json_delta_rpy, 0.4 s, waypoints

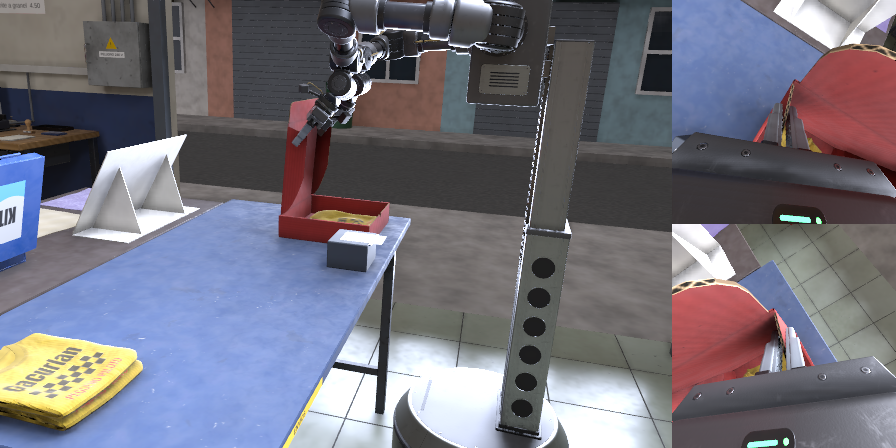R 623 -123 1098, 60 -16 -79, -28 -96 -3, 7. L 614 136 1098, 58 21 -79, 36 -93 2, 7. Base. Camera 11 1652 1331, 28 -92 -28, -95 -31 4

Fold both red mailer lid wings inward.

{"right": {"position": {"x": 0.3, "y": 2.7, "z": -0.2}, "rotation": {"roll": -0.5, "pitch": 0.2, "yaw": -3.5}, "grip": 0.07}, "left": {"position": {"x": 0.5, "y": -2.7, "z": -0.2}, "rotation": {"roll": 0.0, "pitch": 0.0, "yaw": 3.5}, "grip": 0.08}}
